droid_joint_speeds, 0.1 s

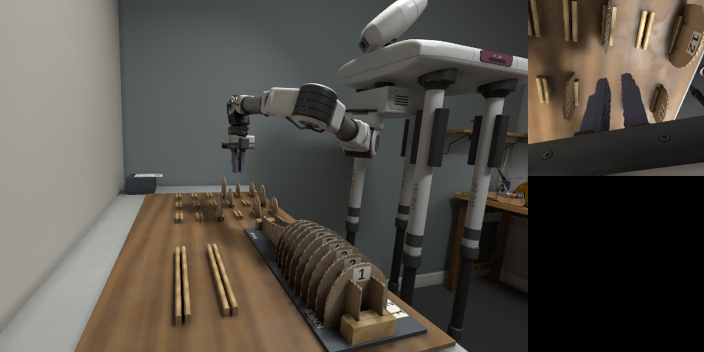R joints -40 102 81 116 75 92 -9, 639 -149 157, -1 0 -100, -94 -35 1, 14. Torso joints 615. Base. Camera 842 786 286, -31 -94 -16, -95 30 5

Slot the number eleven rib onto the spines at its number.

[0.78, -0.04, 0.18, -0.49, 0.14, -0.05, 0.41, 0.88, 0.001, 0.000, 0.000, 0.00]
